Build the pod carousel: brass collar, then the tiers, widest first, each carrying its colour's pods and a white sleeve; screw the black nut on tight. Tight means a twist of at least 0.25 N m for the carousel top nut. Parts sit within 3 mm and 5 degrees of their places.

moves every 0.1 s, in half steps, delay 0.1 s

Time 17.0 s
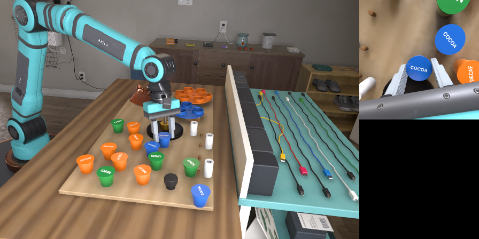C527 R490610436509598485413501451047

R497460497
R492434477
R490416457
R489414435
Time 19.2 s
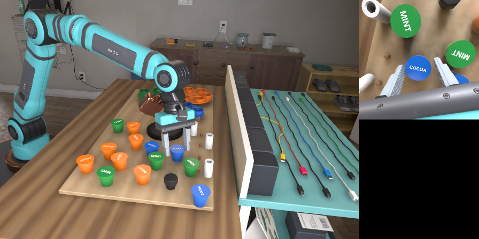C527 R501610417509598485413500451059

R490434511
R476416522
R452414542500502500500
R427420565500504502497
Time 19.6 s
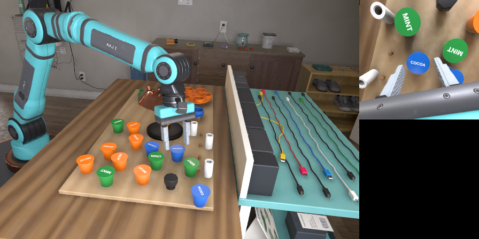C527 R499601418509598485413500451059

R405432584502506501500
R391444596505508503500
R384456602505510503497
R383464606505512503500
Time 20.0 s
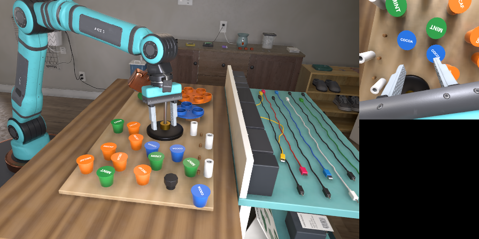C527 R486592430508599486411500454053

R389470613505512503500
R399472621505512503500
R420476630507512502500
R444482637507512502500
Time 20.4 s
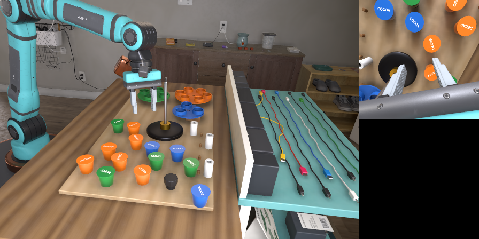C527 R470587446506599487409500459053

R475490644507512502500
R504498645505512503500
R533504646505512503500
R553508644506512501500
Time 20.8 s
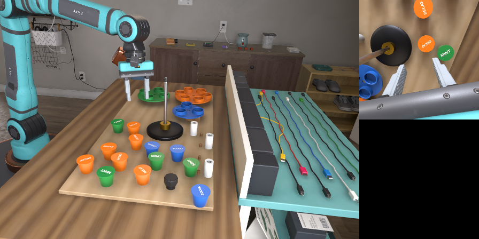C527 R465586467504599490406500466053

R567510642506512501500
R575512641506512501500
R579514640506512501500
R580516639506512501500
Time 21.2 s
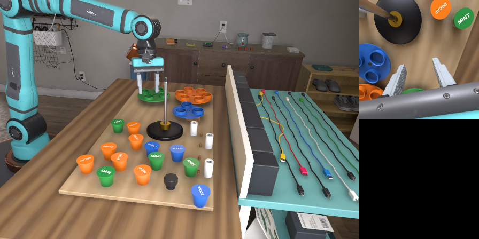C527 R475588488502600492404500472053

R580516637506512501500
R580514637506512501500
R582514637506512501500
R582514639506512501500
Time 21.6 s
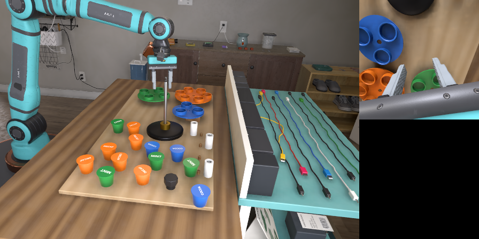C527 R486590508501600494402500478053

R582516639506512501500
R580516637506512501500
R580518637506512499500
R580520635506510499500
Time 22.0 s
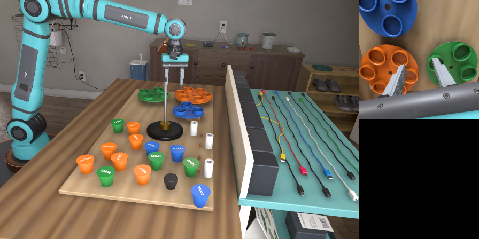C527 R498593529500600497401499484053

R576524628506508499500
R567530616504506499500
R552534588
R535532562
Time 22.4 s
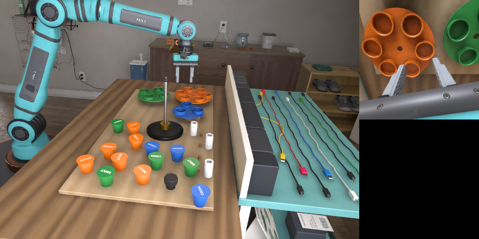C527 R509597548500600499401500489053

R518524533
hold
hold
hold
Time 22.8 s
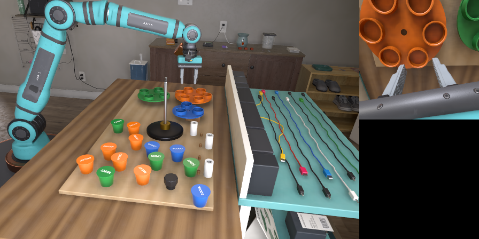C527 R512601554500600499401500489053

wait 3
R500498498
R499498496
hold
hold
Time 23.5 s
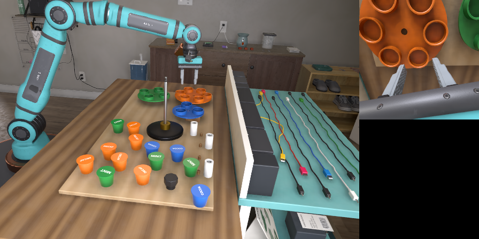C527 R513601554500600499401500489053

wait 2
R500512498
R500526498502502500500
R500540498
R500546498
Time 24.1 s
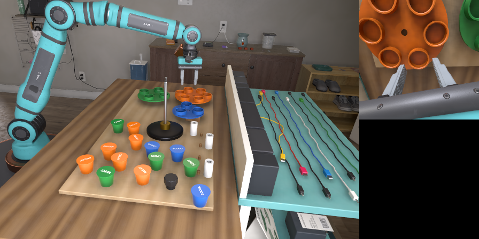C527 R513603553500600500401500490053

R498538499
R498528500500500500500
R498516500
hold
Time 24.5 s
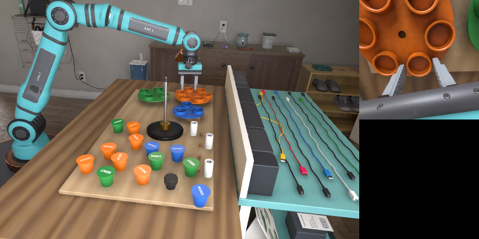C527 R513609553500600500400500490053

hold
R498498499500500500493
hold
R498498499500500500493
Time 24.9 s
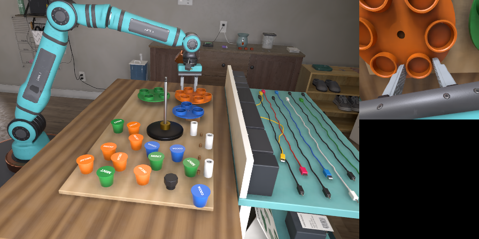C527 R513610553500600500400500490046

hold
R498498500500500500493
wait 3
R498480499
R497460495
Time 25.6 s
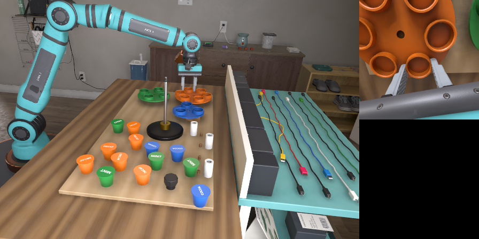C527 R513610553500600500400500490045

R493430481500502500500
R487408464500506500500
R481392439500512498500
R474388418500516498500
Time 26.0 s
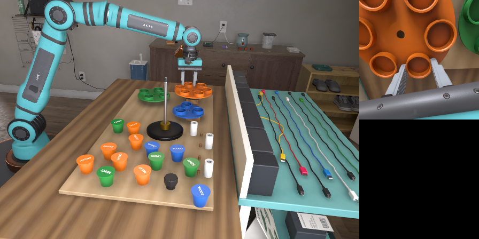C527 R512599550500600500400500492045

R468392401500520500500
R466396391498522500500
R462402386498524500500
R462404384498524500500
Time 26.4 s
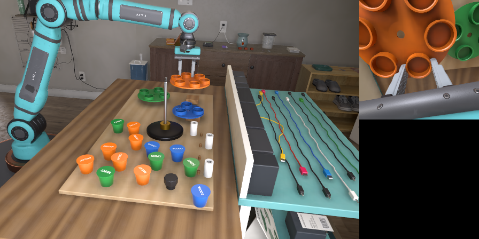C527 R508583534500600501400500503045

R461406382498524500500
R461406382500524500500
R461408382498524500500
R461410380498524500500
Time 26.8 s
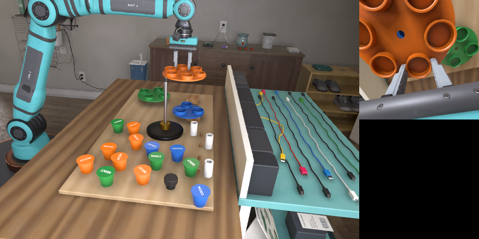C527 R502570517500600501401500516045

R461412378498524500500
R460416376498522499500
R459428372498522500500
R457444372498522500500
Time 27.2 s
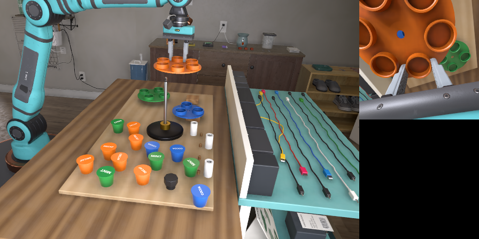C527 R497558498500600500404500528045

R461472378498518500500
R463502389498514500500
R472522418
R482532449
